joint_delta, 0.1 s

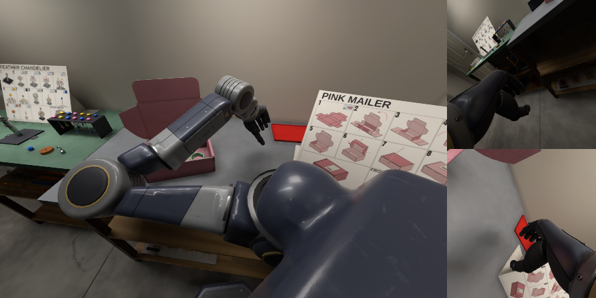R joints -28 98 61 119 -106 -62 -55, 269 -485 931, -44 -32 -84, 59 -81 0, 63, tips 15 8 124, 21 86 126, 4 86 125, -12 86 122, -28 89 109. L joints 54 22 -10 111 58 -107 -49, 413 319 743, 21 -15 -97, -79 56 -26, 34, tips 15 -23 124, 21 -71 125, 4 -72 125, -13 -71 122, -28 -73 109. Torso joints 362. Base. Head -50 40. Camera 87 -64 1234, 49 -59 -64, -77 -64 0

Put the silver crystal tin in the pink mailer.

R601519550471530550472501t500499500i500500500m500500500r500500500l500500500 L500499500500499500500501t500499500i500500500m500500500r500500500l500500500 B500500500
